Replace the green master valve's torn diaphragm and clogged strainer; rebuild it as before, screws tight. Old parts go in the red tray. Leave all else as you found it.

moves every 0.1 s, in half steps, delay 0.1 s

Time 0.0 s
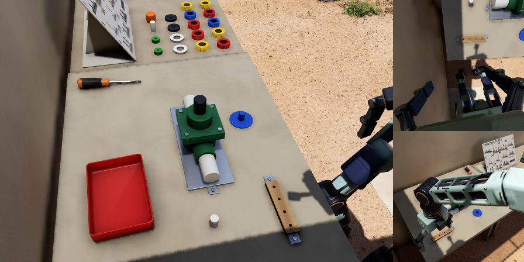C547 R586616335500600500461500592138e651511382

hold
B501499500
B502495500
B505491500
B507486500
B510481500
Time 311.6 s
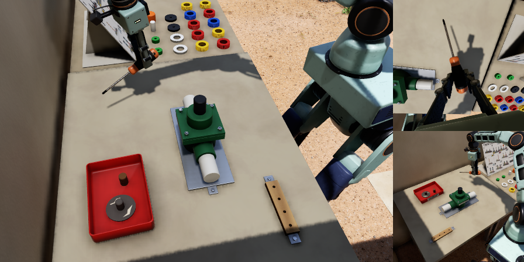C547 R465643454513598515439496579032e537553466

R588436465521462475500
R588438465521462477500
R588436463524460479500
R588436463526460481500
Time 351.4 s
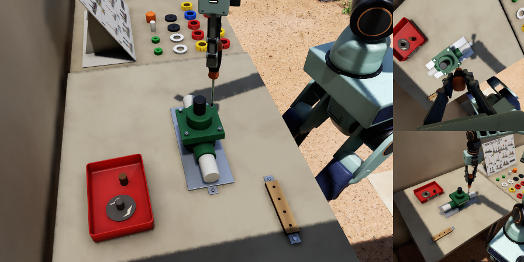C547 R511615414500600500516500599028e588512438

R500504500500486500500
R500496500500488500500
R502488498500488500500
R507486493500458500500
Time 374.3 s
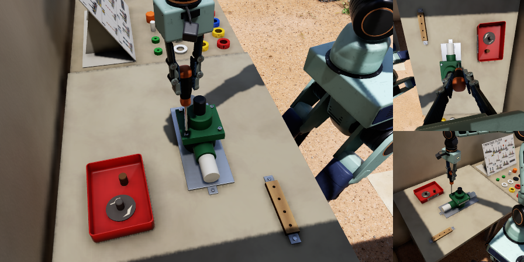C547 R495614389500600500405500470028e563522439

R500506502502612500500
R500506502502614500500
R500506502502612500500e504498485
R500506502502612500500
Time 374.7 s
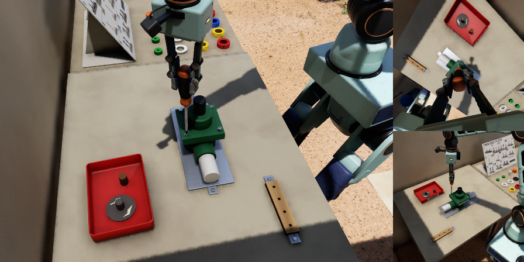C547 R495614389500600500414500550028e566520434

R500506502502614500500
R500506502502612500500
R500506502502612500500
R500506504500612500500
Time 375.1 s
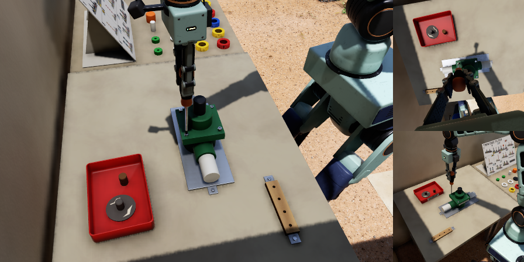C547 R495614389499600500479500598028e568520431

R502506502502612500500
R502506502502614500500
R502506500502614500500
R502506502502612500500
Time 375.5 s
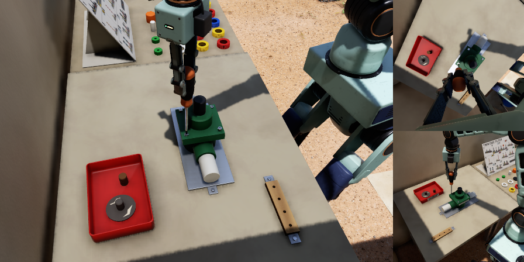C547 R495614389499600500559500581028e570519427

R502506500502614500500e501502490
R500506500500612500500
R500506502500612500500
R500506500500614500500
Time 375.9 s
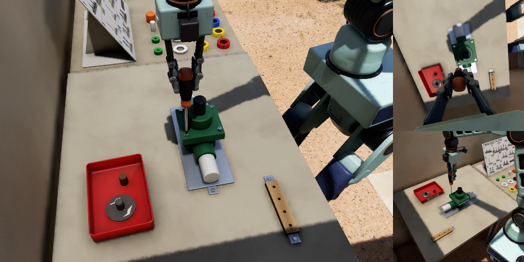C547 R495614389499600500599501512028e571519425

R500506498502606500500
R500506498502566500500
R500506500500524500500
R500506502500504500500
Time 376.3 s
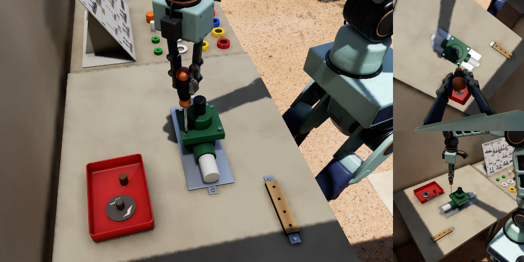C547 R495614389500600500583500445028e572519422

hold
hold
R500498500
R500490502500492500500
R500488502500454500500
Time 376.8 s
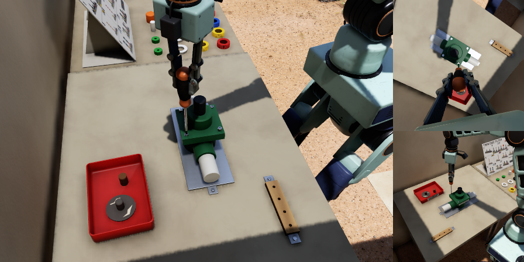C547 R495614389500600500582500443028e572519422

R500492502500412500500
R498498500500392498500
R498500500500390498500
R498500500500390500500
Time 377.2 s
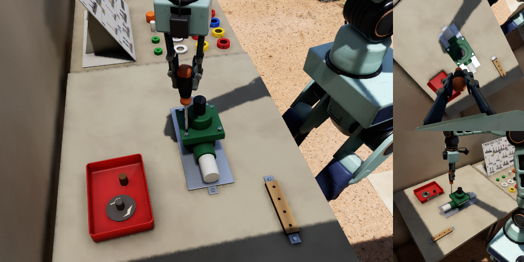C547 R495613390500600500599500484028e572518424

R500500500500388500500
R500500500500388500500e490502517
R498500498500388498500
R498500498500388498500
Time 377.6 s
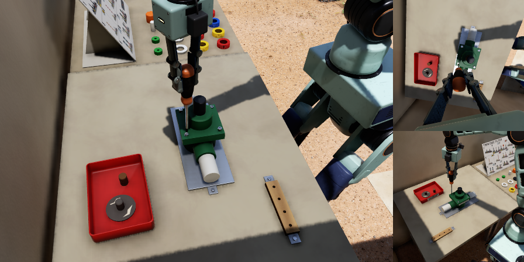C547 R495613390500600501572500570028e570519427

R500500498498388498500
R500498498498390500500
R500498500500388500500
R500500498500388500500
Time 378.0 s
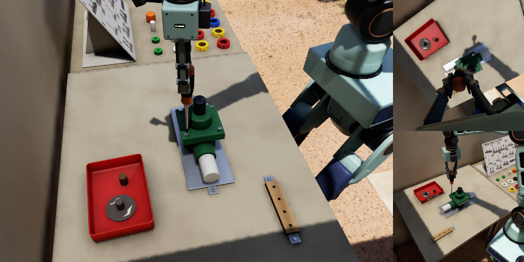C547 R495613389500600500497500600028e568519430

R500500498500390500500
R500500500500390500500e489504522
R502500500500388500500
R502500500500388498500
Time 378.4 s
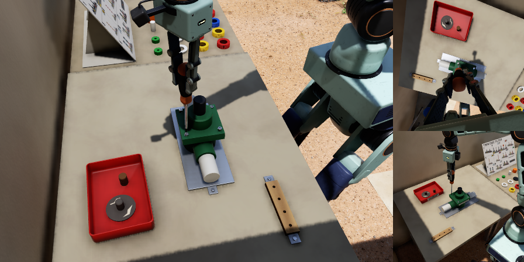C547 R495613389499600501424499565028e567520433

R502498498500388498500
R502498500500390500500
R502500502500390500500
R502500500500390500500
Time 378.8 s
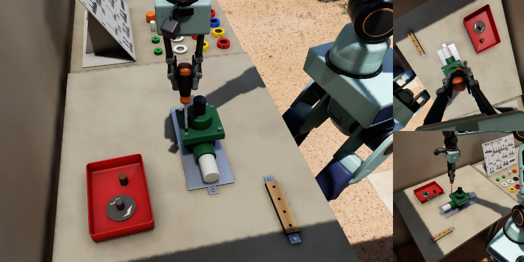C547 R495613389500600501400500497028e565521437

R500500500500388498500
R502500502500388498500e482512530
R500500502498398500500
R500500502498434500500
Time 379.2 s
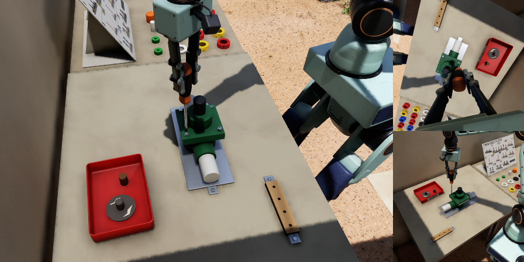C547 R495613389500600501443501418028e562523442

R500500500500476500500
R502498498500496500500
hold
R500500500
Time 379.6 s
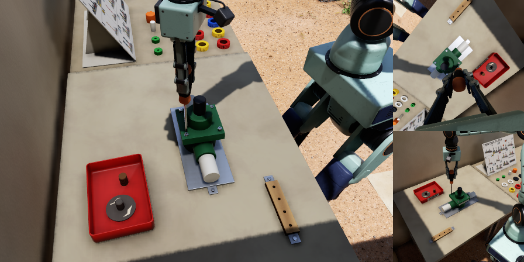C547 R495613389500600500470500405028e561524445

R500510500
R500516500500508500500
R500512498500546500500
R500506500500588500500
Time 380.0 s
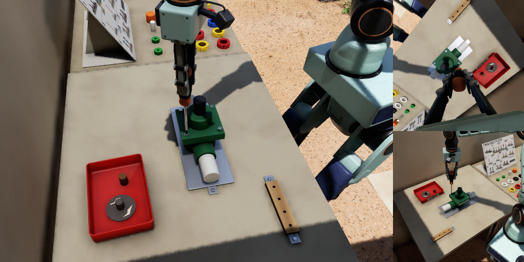C547 R495614389499600500468500405028e561524444

R500506498502608500500
R498504498502612500500
R498504500500612500500
R498504502500614500500
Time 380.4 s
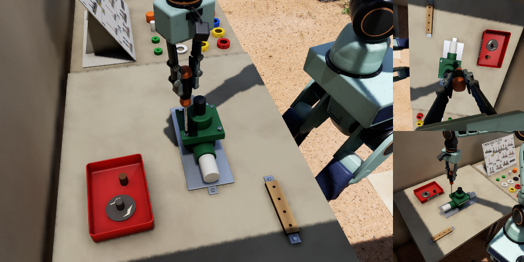C547 R495614389499600500413500450028e563522439

R498504500502612500500
R498504500502612500500
R498504502502614500500e504498485
R500506504500614500500
